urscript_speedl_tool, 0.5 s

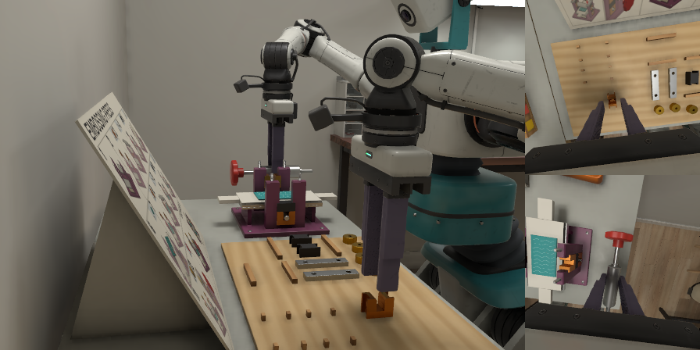R 34 249 1196, 0 100 0, -19 0 98, 29. L 152 258 624, 0 100 1, -20 -1 98, 38. Base. Camera 1122, 0 21 98, 100 -2 0

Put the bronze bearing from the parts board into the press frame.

speedl(in_tool([0.000, 0.000, 0.000, 0.00, 0.00, 0.00]), a=5) # right
rq_move(216) # right
speedl(in_tool([0.000, -0.002, 0.022, 0.00, 0.00, 0.00]), a=5) # left
rq_move(179) # left
set_base([0.000, 0.000, 0.000])
